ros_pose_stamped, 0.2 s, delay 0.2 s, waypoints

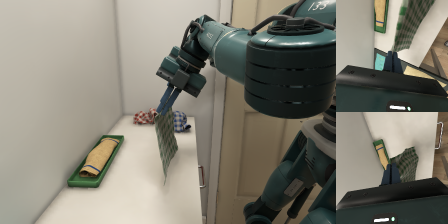R 478 -131 1044, 49 -1 -87, -87 1 -49, 2. L 475 122 1031, 49 1 -87, -87 1 -49, 2. Base. Camera 397 663 1208, 11 -94 -32, -99 -12 0
right_pose: {position: {x: 0.4781, y: -0.1309, z: 1.0443}, orientation: {x: -0.679, y: 0.689, z: -0.182, w: 0.176}}
right_gripper: {position: 0.0023}
left_pose: {position: {x: 0.4746, y: 0.1219, z: 1.0314}, orientation: {x: -0.683, y: 0.685, z: -0.175, w: 0.182}}
left_gripper: {position: 0.0025}
base: {forward: 0.0000, left: 0.0000, turn_left: 0.000}

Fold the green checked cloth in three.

right_pose: {position: {x: 0.4767, y: -0.1306, z: 1.0456}, orientation: {x: -0.680, y: 0.689, z: -0.182, w: 0.176}}
right_gripper: {position: 0.0014}
left_pose: {position: {x: 0.4739, y: 0.1222, z: 1.0318}, orientation: {x: -0.683, y: 0.686, z: -0.174, w: 0.182}}
left_gripper: {position: 0.0000}
base: {forward: -0.0006, left: 0.0001, turn_left: 0.000}
